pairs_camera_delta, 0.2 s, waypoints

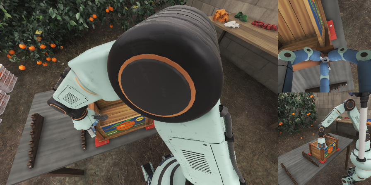R -232 177 545, 0 62 79, -49 69 -54, 13, tips 0 -13 134, 13 8 133, -13 7 133. Base. Head -18 52. Camera 721, 0 -62 -79

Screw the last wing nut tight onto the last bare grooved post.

position x=+0 y=+1 z=-1 rotation rx=+0.0 ry=+17.9 rz=+22.8 grip=-13 thumb thumb_x=+0 thumb_y=+6 thumb_z=-1 index index_x=+0 index_y=-1 index_z=-1 middle middle_x=+0 middle_y=+0 middle_z=-1 | base forward=+0 left=+0 turn_left=+0.0 | head pan=+0.1 tilt=+0.0
